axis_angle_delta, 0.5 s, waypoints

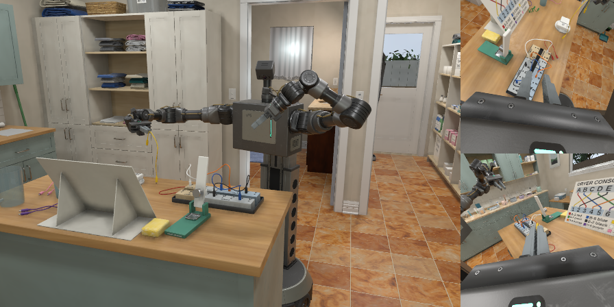R 557 -403 271, 29 95 -9, 96 -29 0, 3. L 490 205 354, 37 -64 -67, -87 -50 0, 22. Base. Camera 1796 1044 631, -78 -58 -25, -60 80 0

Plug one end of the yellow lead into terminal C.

right position: 0.1 0.0 0.0; rotation: -0.02 0.05 1.00 0.5; gripper: 0.3
left position: 0.0 0.0 0.0
base: 0.0 0.0 0.0
